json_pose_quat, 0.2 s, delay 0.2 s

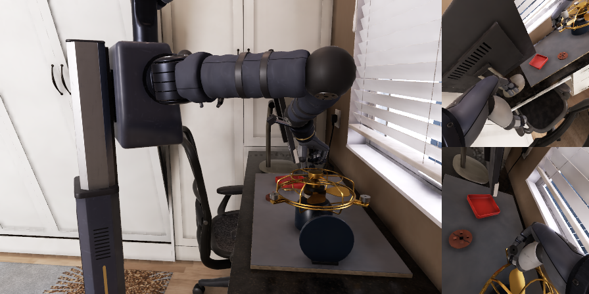R 534 -179 143, -1 0 -100, 94 34 -1, 8, tips 15 31 124, 15 63 124, 6 45 63, -10 43 56, -22 42 51. L 409 321 325, -1 0 -100, -87 49 0, 56, tips 15 -11 125, 24 -82 125, 6 -82 125, -10 -40 66, -22 -39 59. Base. Camera -117 -932 454, 41 89 -23, 91 -42 -2
{"right": {"position": [0.534, -0.179, 0.143], "rotation": [0.003, -0.574, -0.819, 0.002], "gripper": 0.008, "thumb": [0.015, 0.031, 0.124], "index": [0.015, 0.063, 0.124], "middle": [0.006, 0.045, 0.063], "ring": [-0.010, 0.043, 0.056], "little": [-0.022, 0.042, 0.051]}, "left": {"position": [0.409, 0.321, 0.325], "rotation": [0.002, 0.503, -0.864, -0.001], "gripper": 0.056, "thumb": [0.015, -0.011, 0.125], "index": [0.024, -0.082, 0.125], "middle": [0.006, -0.082, 0.125], "ring": [-0.010, -0.040, 0.066], "little": [-0.022, -0.039, 0.059]}, "base": [0.000, 0.000, 0.000]}

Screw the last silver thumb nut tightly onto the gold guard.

{"right": {"position": [0.536, -0.179, 0.143], "rotation": [0.001, -0.851, -0.525, 0.001], "gripper": 0.000, "thumb": [0.018, 0.049, 0.118], "index": [0.018, 0.047, 0.119], "middle": [0.006, 0.045, 0.062], "ring": [-0.011, 0.042, 0.057], "little": [-0.021, 0.041, 0.052]}, "left": {"position": [0.410, 0.321, 0.326], "thumb": [0.015, -0.010, 0.125], "index": [0.024, -0.082, 0.126], "little": [-0.021, -0.039, 0.059]}}
